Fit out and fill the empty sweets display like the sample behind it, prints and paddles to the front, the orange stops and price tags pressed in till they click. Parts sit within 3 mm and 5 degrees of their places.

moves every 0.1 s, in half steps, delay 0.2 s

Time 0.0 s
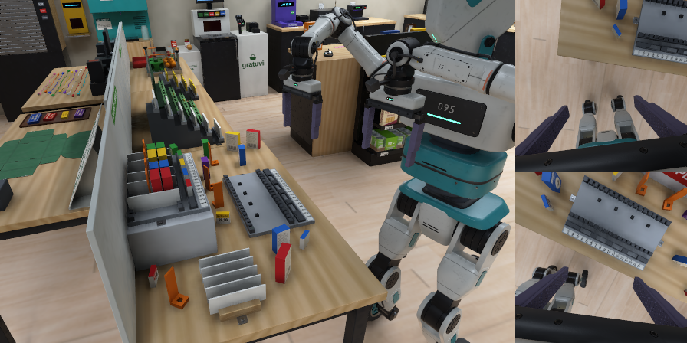C529 R534615524500600500442500582128e571539589 L586609463500600500442500582128e638554411

hold
R500494500 L500494500
R500480500e500482500 L500480500e500482500
R500466500e500464500 L500466500e500464500
R500462500e500458500 L500462500e500458500
R500468500e498464499 L500468500e501466498
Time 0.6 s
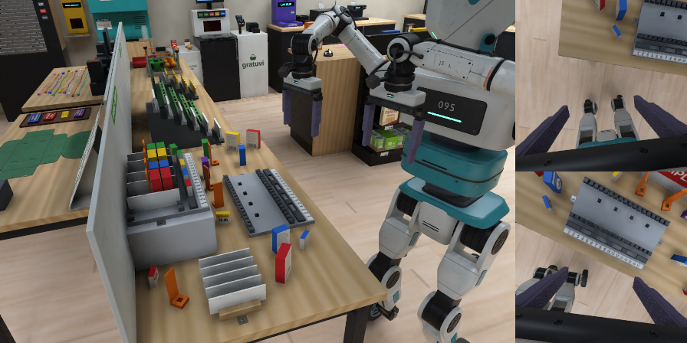C529 R534612524500600500442500582128e571537589 L585606463500600500442500582128e638552411

R500482500e498478499 L500482500e501480498
hold
hold
hold
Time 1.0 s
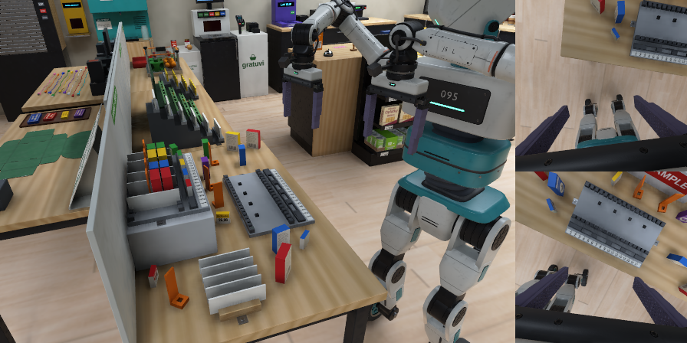C529 R534607524500600500442500582128e571530589 L586600463500600500442500582128e638545411

L500498500
R500498500
B502500497
B506500489
B512500478
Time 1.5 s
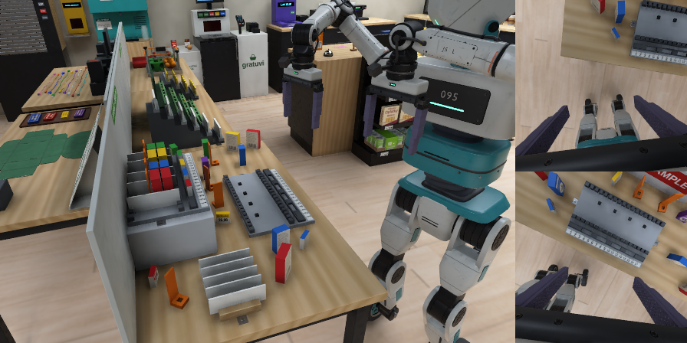C529 R534606524500600500442500582128e571530589 L585600463500600500442500582128e638545411

B518499467
R497502501 B523499458
L497500501 B528499449
R499500502 B532499441
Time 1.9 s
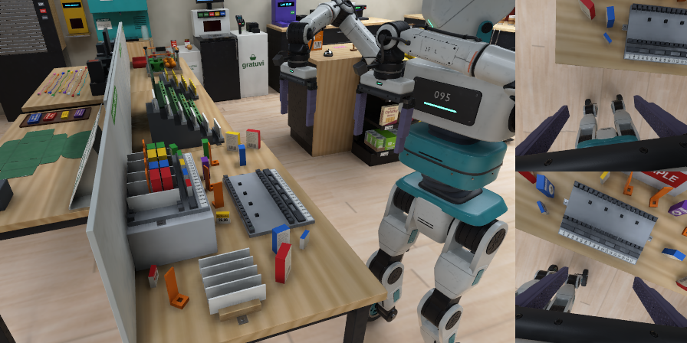C529 R530606531500600500449500586128e572530592 L577600466500600500449500586128e627545410

R499500502 B535498434
B538497429
L498500504 B540497426
B541497424
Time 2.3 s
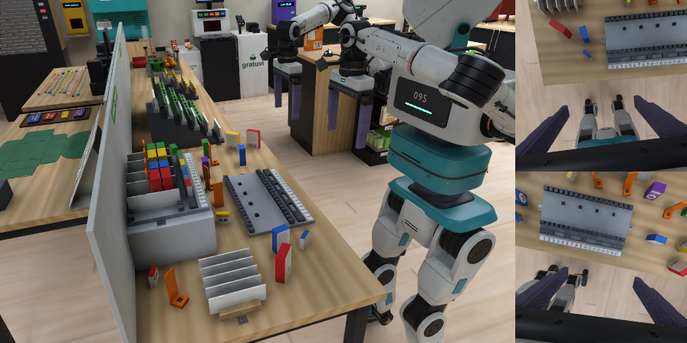C529 R523606549500600500466500594128e576530600 L557600476500600500466500594128e598545411

B542497423
R502500501 B541497424
B539497427
B537498432
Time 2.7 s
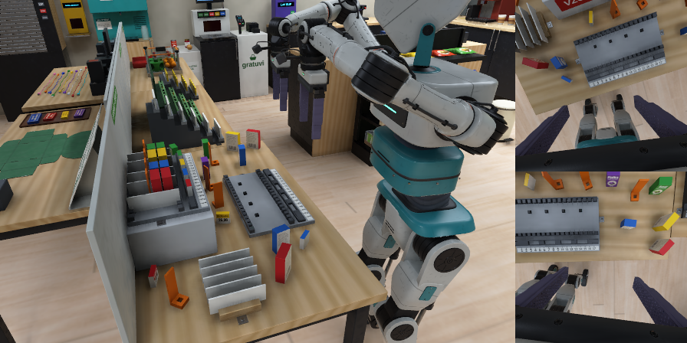C529 R519606572500600500489500599128e582530610 L534600494500600500489500599128e559545421

B534498437
L501500498 B530498444
R500500500 B526499452
B521499461
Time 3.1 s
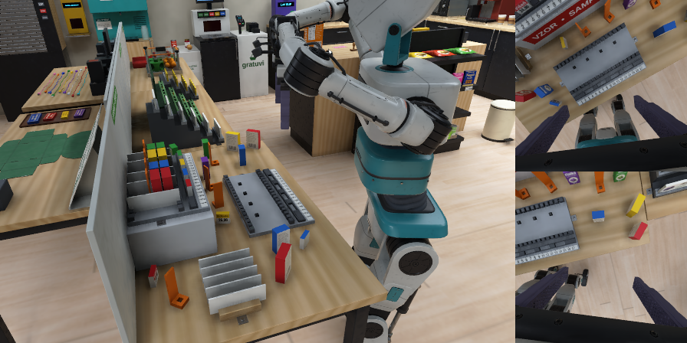C529 R520606593500600500510500599128e590530617 L519600513500600500510500599128e527545438

B516500471
R501498498 L501500498 B510500482
R499498497 B504500492
hold
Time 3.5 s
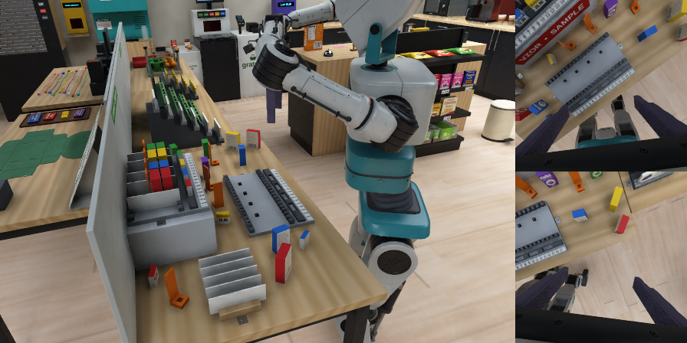C529 R522607604500600500521500598128e595530620 L513600525500600500521500598128e511545450

L501498498
hold
hold
hold
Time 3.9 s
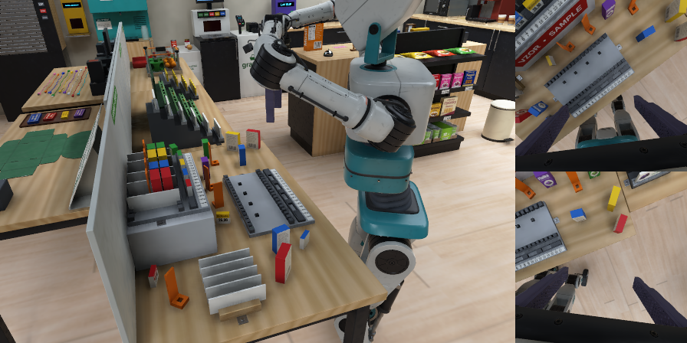C529 R523606604500600500522500598128e596530620 L513600525500600500522500598128e509545451

hold
L490516465500498500460
L478534427500498500460
L472546402500494500460
L470548392500488500500
